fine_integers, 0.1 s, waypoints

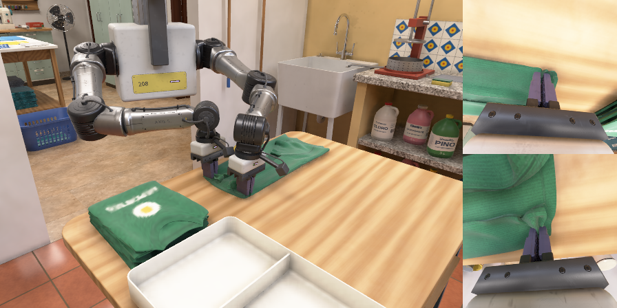R 556 26 17, 7 2 -100, 39 -92 0, 4. L 677 81 17, -6 -2 -100, 39 -92 0, 4. Base. Camera 1383 -282 482, -83 38 -42, 41 91 1
55585,2607,1657,-30656,-6262,-1097,358,67652,8052,1715,30663,6192,-1038,358,0,0,0

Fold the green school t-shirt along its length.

55364,2658,1989,-30593,-6180,-1127,0,67320,8100,2089,30627,6228,-1013,0,16,-17,13
